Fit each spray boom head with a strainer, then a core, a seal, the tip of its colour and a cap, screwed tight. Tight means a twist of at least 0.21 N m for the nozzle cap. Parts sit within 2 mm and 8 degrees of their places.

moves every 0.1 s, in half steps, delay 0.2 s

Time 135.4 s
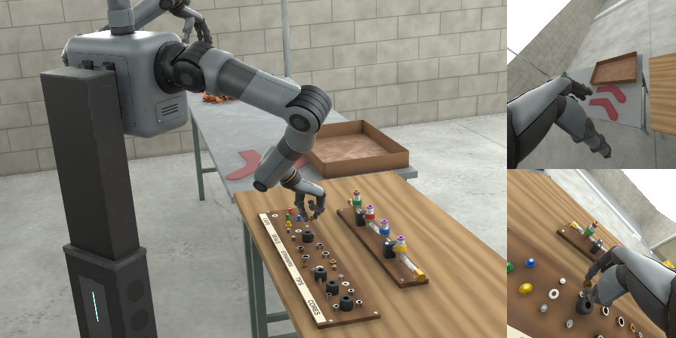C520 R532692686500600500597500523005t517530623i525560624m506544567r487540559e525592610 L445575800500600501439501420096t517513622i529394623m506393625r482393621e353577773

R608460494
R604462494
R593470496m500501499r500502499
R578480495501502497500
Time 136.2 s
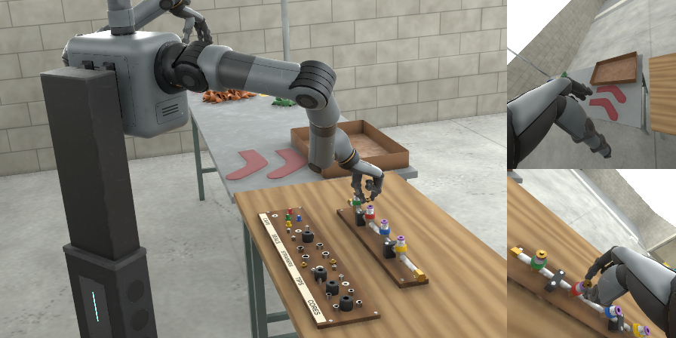C520 R572680684502600500597498522006t517530623i525560624m506545563r486543556e528577608 L445576800500600501439501420096t517513622i529394623m506393625r482393621e353577773

hold
hold
hold
hold
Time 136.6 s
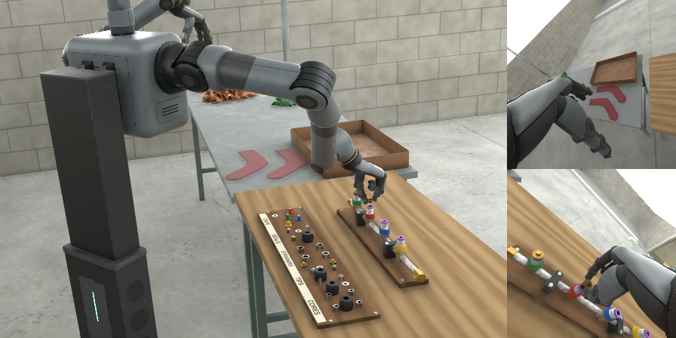C520 R573680683503600500597498522006t517530623i525560624m506545563r486543556e528578608 L445576800500600501439501420096t517513622i529394623m506393625r482393621e353577773

hold
R500508500501500504500
R500516500501500509500
R500518500500500507500
R498516501
R498510501
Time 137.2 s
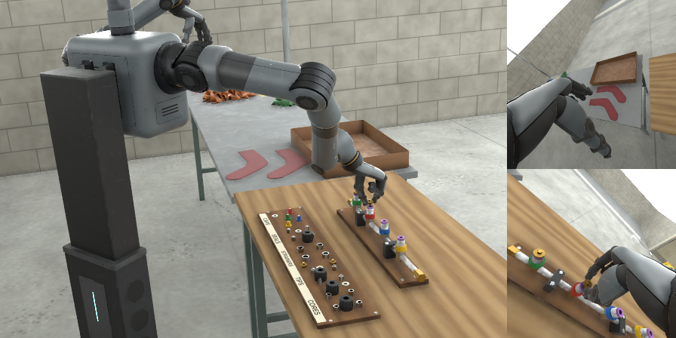C520 R572682683499600500597501522006t517530623i525560624m506545563r486543556e528578609 L445576800500600501439501420096t517513622i529394623m506393625r482393621e353577773

hold
hold
hold
hold
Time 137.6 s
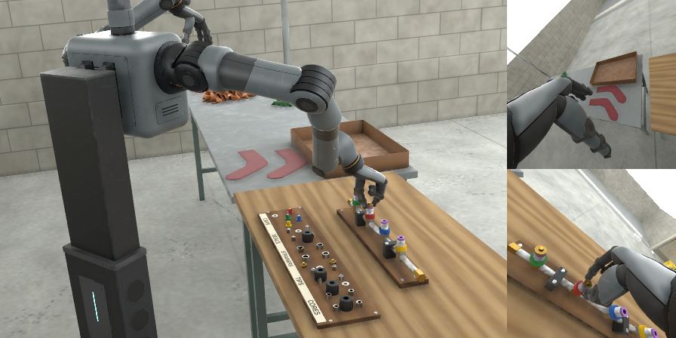C520 R572684684498600500597502522006t517530623i525560624m506545563r486543556e528580610 L445576800500600501439501420096t517513622i529394623m506393625r482393621e353577773

hold
Rt501505499i499496499
Rt501502500i500499500
Rt500499500i500501500
Rt500498500i500501500
Rt500498500i500502500
Rt500497500i500502500
Ri500502500
Ri500503500m500499504r500498504
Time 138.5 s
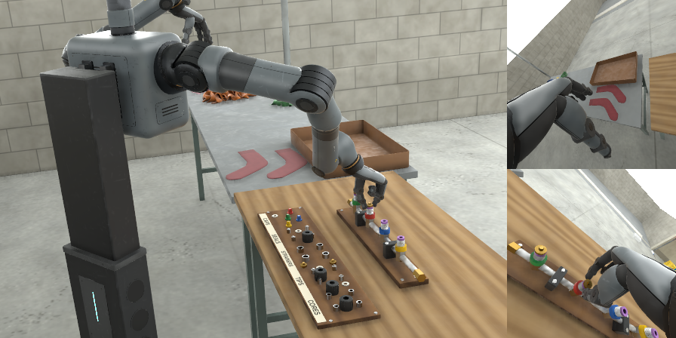C520 R572685684498600500597502522009t516528623i525562624m506545563r486543556e528580610 L445576800500600501439501420096t517513622i529394623m506393625r482393621e353577773

Rt500498500i500503500m500498507r500497506
Ri500503500m500499508r500498507
Rm500500506r500499506
Rm500501505r500500505
R500496500m500500503e503492505
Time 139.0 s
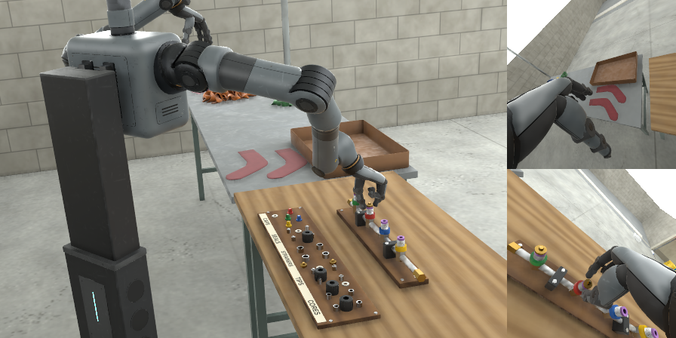C520 R572685684498600500597502522012t516526623i525566624m506543570r487540561e528580610 L445576800500600501439501420096t517513622i529394623m506393625r482393621e353577773

R500476500m500500502
R495458496
R470458472500508500500
R443470449499516498500i500501500
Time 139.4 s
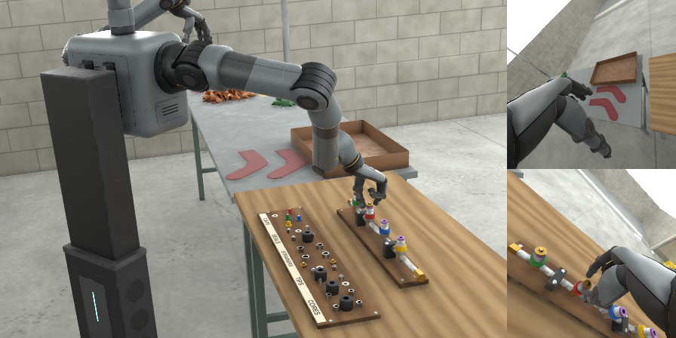C520 R572683684498600500597502522013t516525623i525567624m506544574r487540566e529578610 L445575800500600501439501420096t517513622i529394623m506393625r482393621e353576773

R425500432499518498500
R416526426500520500500
R412540424500522500500
R415542424500522500500t500499500e489504479
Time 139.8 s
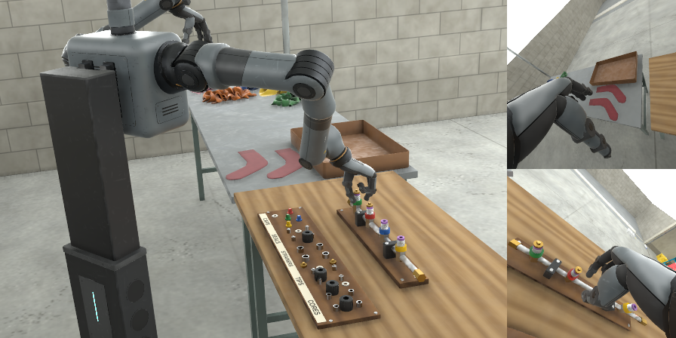C520 R562677674499600500599501513014t516525623i525568624m506544574r487540566e526570602 L445576800500600501439501420096t517513622i529394623m506393625r482393621e353577773

R416542426500522500500e489512483
R416540426500522500500e488516482
R413540425500520500500e486524483
R416540426500520500500e485532484
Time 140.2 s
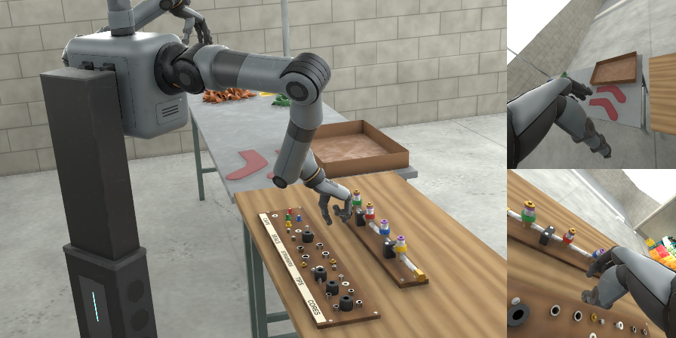C520 R543686657499600500600501496014t516525623i525568624m506544574r487540566e523571597 L445576800500600501439500420096t517513622i529394623m506393625r482393621e353577773

R428538434500518500500e487530487
R443536449500514500500
R462532468498510501500
R478526481498506501500
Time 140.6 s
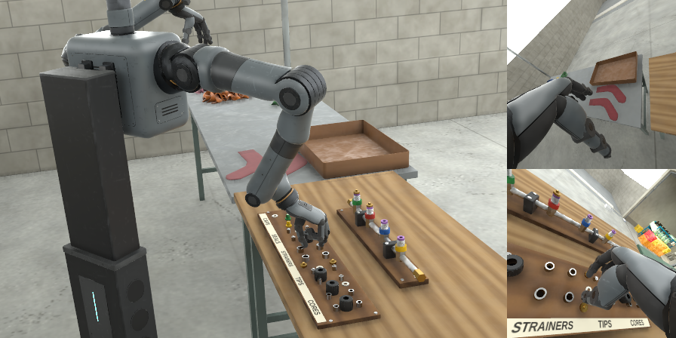C520 R525694641500600501598500481015t516524623i525568624m506544574r487540566e520577593 L445575800500600501439501420096t517513622i529394623m506393625r482393621e353577773

R490514492
hold
hold
hold
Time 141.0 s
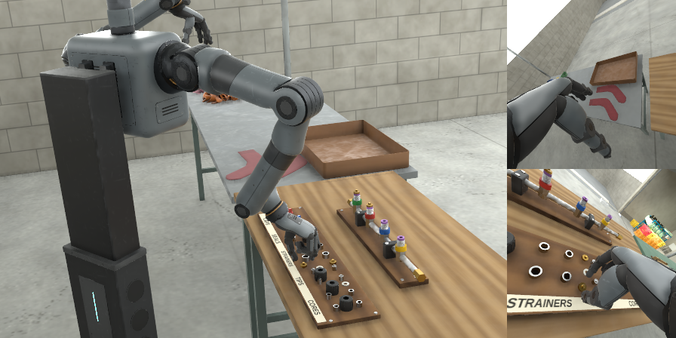C520 R519700636500600500597500476015t516524623i525568624m506544574r487540566e518582593 L445576800500600501439501420096t517513622i529394623m506393625r482393621e353576773

hold
R500512500
R500522500t501502500
R500524500499502498500t501504500i500497500
R500520500
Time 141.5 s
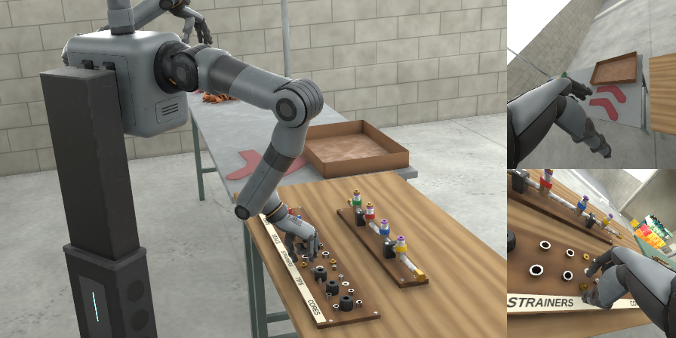C520 R519702636500600500597500476015t516524623i525568624m506544574r487540566e518583593 L445576800500600501439501420096t517513622i529394623m506393625r482393621e353576773

R501512497500500500500t500504500
Rt500503500i500497500
hold
Rt500503500i500497500
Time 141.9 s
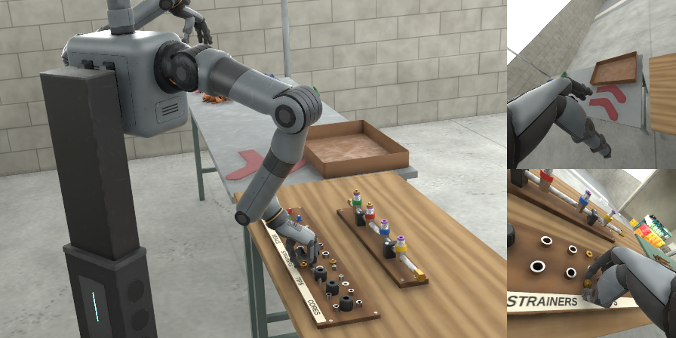C520 R519705636500600500597500475009t517528623i525565624m506544574r487540566e518587593 L445575800500600501439501420096t517513622i529394623m506393625r482393621e353576773

Rt500504500i500497500
R502502499
Rt500502500
Rt500504499i500498499
R503498498t501507498i500494498m500500497r500500497
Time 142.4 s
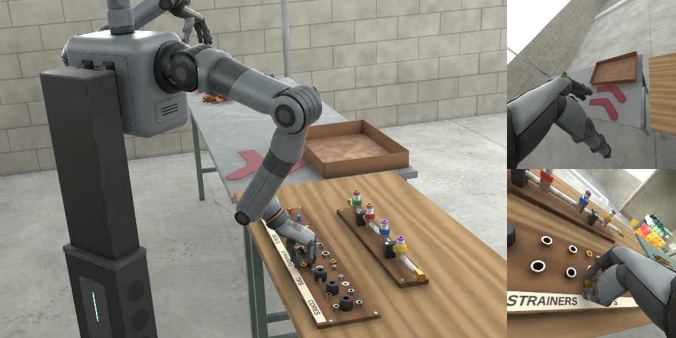C520 R519705636500600500597500475007t517530624i525562625m506544574r487540566e518587593 L445576800500600501439501420096t517513622i529394623m506393625r482393621e353576773

R513480501500498500500t501508498
R527460509500496500500i500494498m500500497r500500497
R556452520500494500500m500500497r500500497
R583452532500490500500t501505499i500495499m500500497r500500497
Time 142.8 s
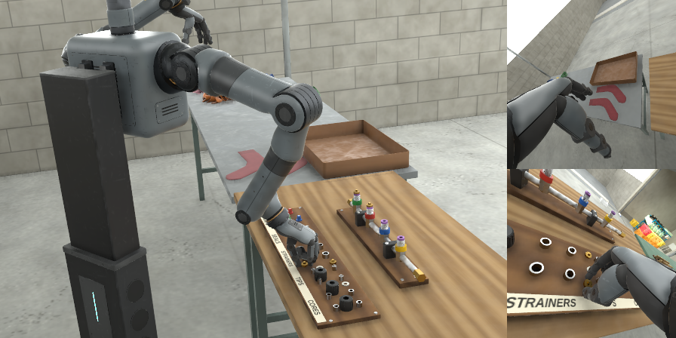C520 R520703636500600500597500476005t517531623i525562624m506544572r487540564e518585593 L445576800500600501439501420096t517513622i529394623m506393625r482393621e353576773

R597456535500486500500t501503499i500497499m500500497
R602460536500486500500i500498500m500500497r500501498
R604460535500488500500t501502499m500500499r500501499
R604460535501488497500r500501500
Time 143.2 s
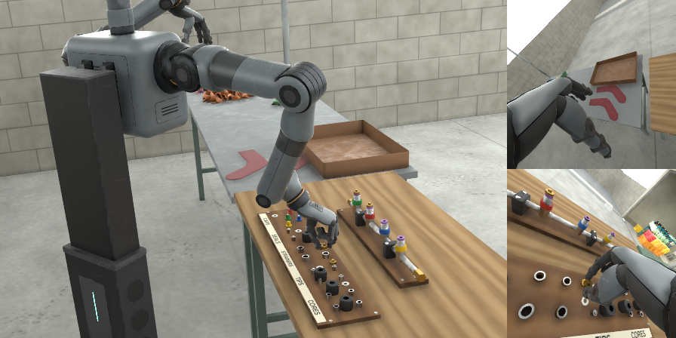C520 R536693642500600500599500483005t517531623i525562624m506544569r487540561e521573594 L445575800500600501439501420096t517513622i529394623m506393625r482393621e353576773

R604462535501486497500
R600462532500486500500e511480517 Le500502500
R586468530500488500500t501503500i500496499m500500501
R572478527500492500500t501504500i500495499
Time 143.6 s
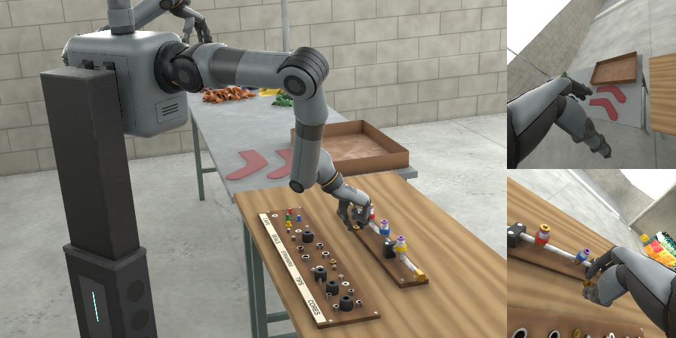C520 R560685650501600500600499493005t517531623i525562625m506544568r487541560e523567596 L445575800500600501439501420096t517513622i529394623m506393625r482393621e353576773

R551494517500494500500t501505499i500495498m500500499
R531504511r500500499
R513504506501498497500i500496499
Rt501503499i500497499
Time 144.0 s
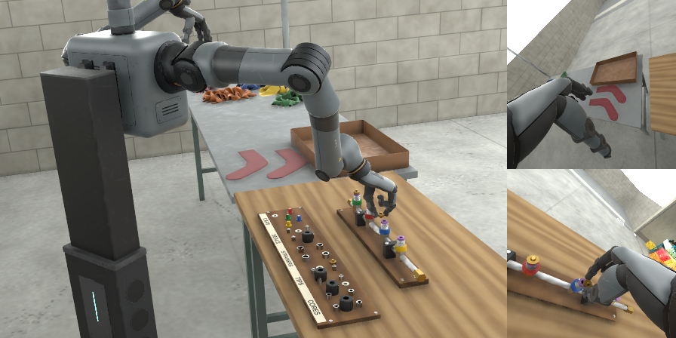C520 R576680656500600500600500501005t517531624i525561625m506544568r487542560e524566599 L445576800500600501439501420096t517513622i529394623m506393625r482393621e353577773

Rm500500501r500500501
R499500498t500502500
hold
hold
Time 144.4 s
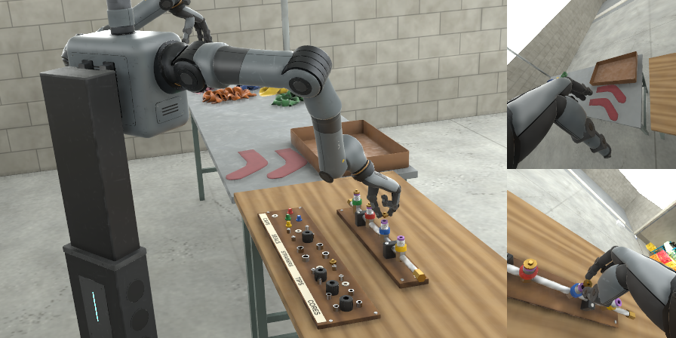C520 R578681657501600500600499501005t517531623i525562624m506544567r487542560e525567600 L445575800500600501439501420096t517513622i529394623m506393625r482393621e353577773

R500500500
hold
hold
R498506501501500504500
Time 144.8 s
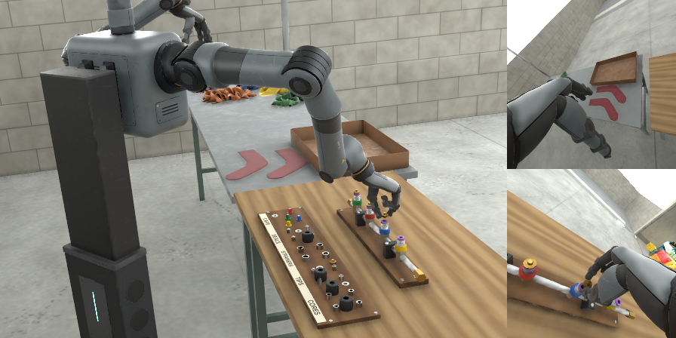C520 R578681657501600500600499501006t517530624i525561624m506544568r487542561e525567600 L445576800500600501439501420096t517513622i529394623m506393625r482393621e353577773

R498514501500500507500
R501518502
R502516499
R499510498t501504499m500500501
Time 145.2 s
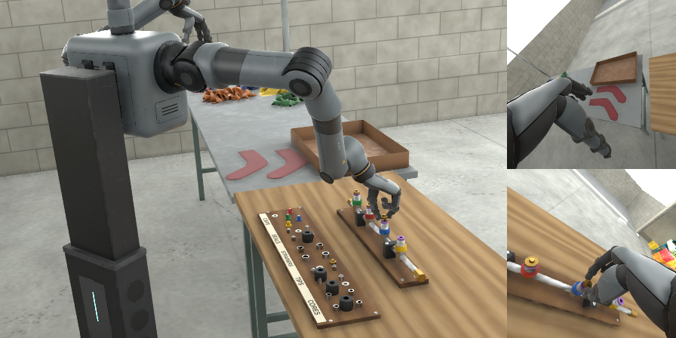C520 R577683657498600500600502501006t517530624i525561624m506544568r487542561e525568600 L445576800500600501439501420096t517513622i529394623m506393625r482393621e353577773

hold
R500500500
hold
hold
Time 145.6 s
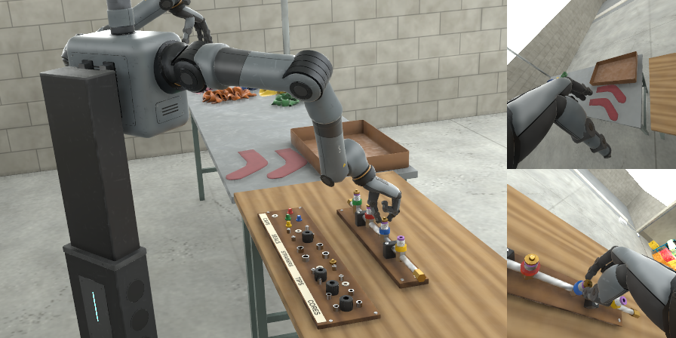C520 R577684657498600500600502501005t517531623i525561624m506544569r487542561e525570601 L445575800500600501439501420096t517513622i529394623m506393625r482393621e353577773

hold
Rt501503500i500498500
Rt500501500i500499500
Rt500499500i500501500
Rt500498500
Rt500498500i500502500
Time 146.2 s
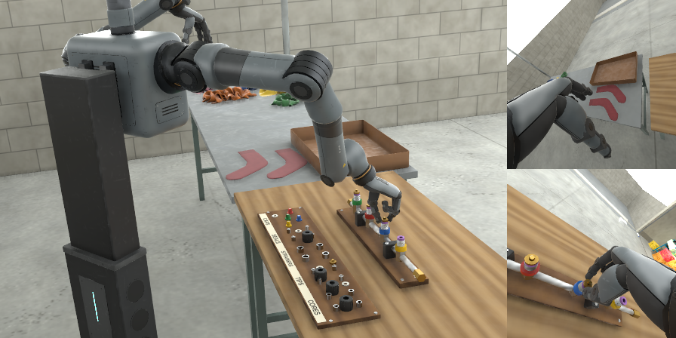C520 R578684657498600500600502501006t517531624i525562625m506544569r487542561e525570601 L445576800500600501439501420096t517513622i529394623m506393625r482393621e353577773

R500500500t500497500i500503500
Rt500497500i500503500
Rt500497500m500500503r500499503
Ri500502501m500500504r500499504
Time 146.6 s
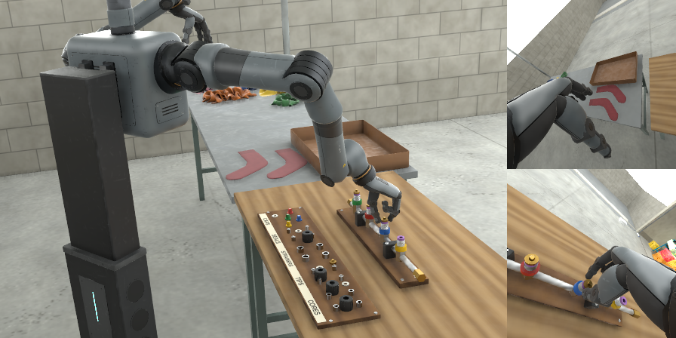C520 R578685657498600500600502501009t517528624i525564624m506544569r487542561e525570601 L445576800500600501439501420096t517513622i529394623m506393625r482393621e353577773

Rm500500505r500499505
hold
Ri500501500
R500496500m500500501r500500501
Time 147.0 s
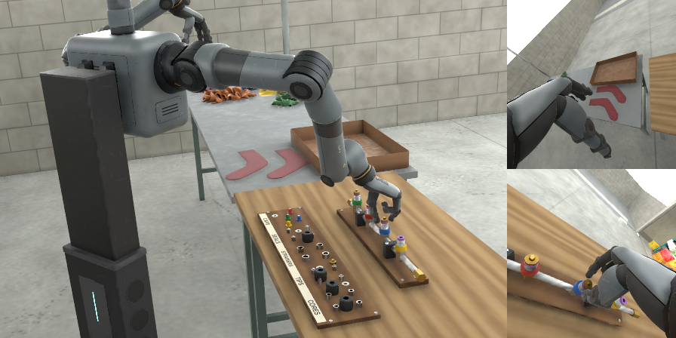C520 R578684657498600500600502501013t516526624i525567625m506544573r487541564e525570601 L445576800500600501439501420096t517513622i529394623m506393625r482393621e353577773

R500476500
R493460497
R462468482500504500500
R429488468500508500500t500499500
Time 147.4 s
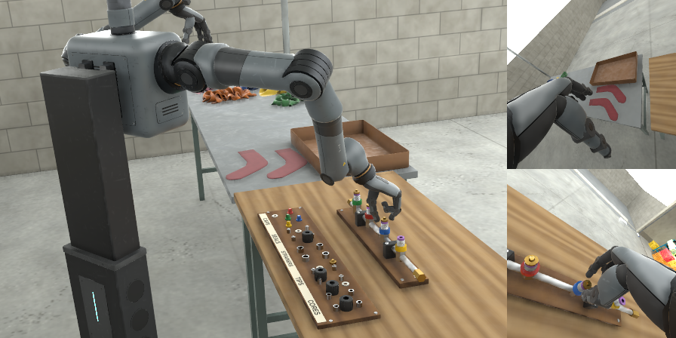C520 R578682657498600500600502501014t516525624i525568625m506544575r487540566e525569600 L445576800500600501439501420096t517513622i529394623m506393625r482393621e353577773

R413520459499510498500
R408548455499510498500i500501500
R406562454500510500500
R409562457500510500500e499536496
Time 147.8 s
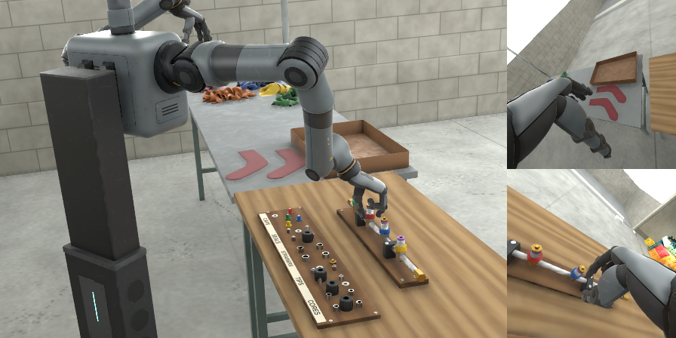C520 R565680651499600500600501496014t516525624i525568625m506544575r487540567e522562596 L445576800500600501439501420096t517513622i529394623m506393625r482393621e353577773

R421558463500510500500e499538498
R438550471500508500500e495542496 Le497496499
R457540478
R475530488500502500500
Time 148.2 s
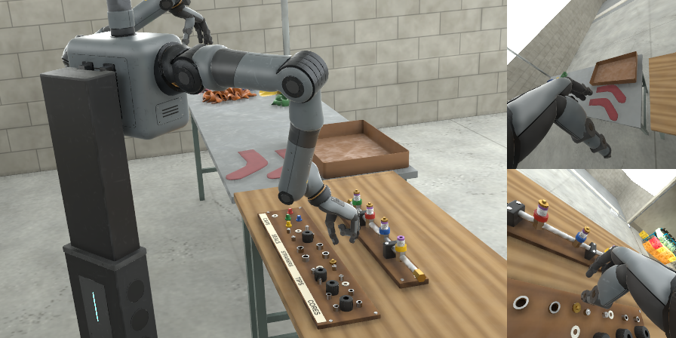C520 R546693641500600500599500489015t516525624i525569625m506544575r487540567e522570595 L445576800500600501439501420096t517513622i529394623m506393625r482393621e353577773

R490516495
hold
R501500502
hold
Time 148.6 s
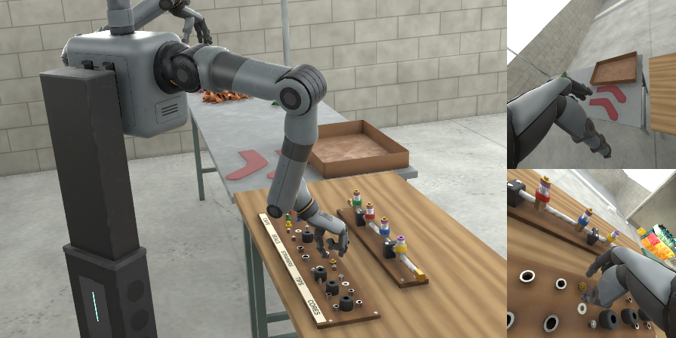C520 R539700638500600500599500486015t516525624i525569625m506544575r487540567e521576594 L445575800500600501439501420096t517513622i529394623m506393625r482393621e353576773

hold
hold
R499512498
R500524500t501504500i500496500
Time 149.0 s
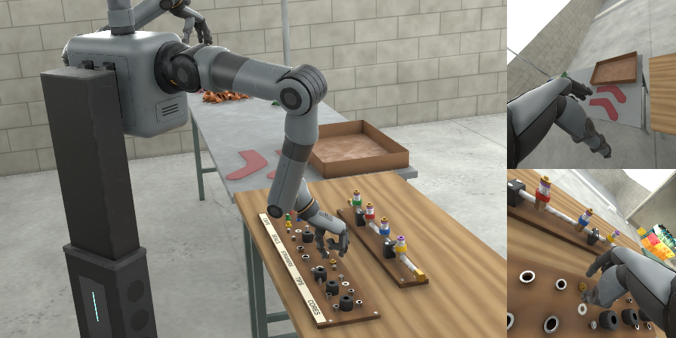C520 R539700638499600500599501486015t516525624i525569625m506544575r487540567e521576594 L445576800500600501439501420096t517513622i529394623m506393625r482393621e353576773

R500526500499500498500t500506500i499494500
R500522500i499494500
Rt500505500i499493500
Rt500505500i499493500
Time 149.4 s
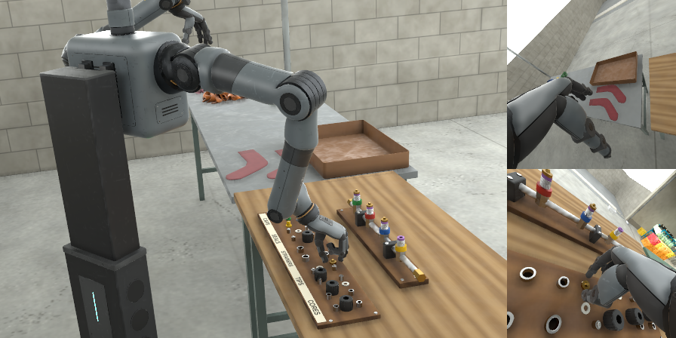C520 R539704638500600500599500486011t517527624i525566625m506544575r487540567e520580595 L445575800500600501439501420096t517513622i529394623m506393625r482393621e353576773

R500504500t501501500i500497500
Rt501504499i500494498m500500499r500500499
Rt501508497i499491496m500500497r500500497
hold
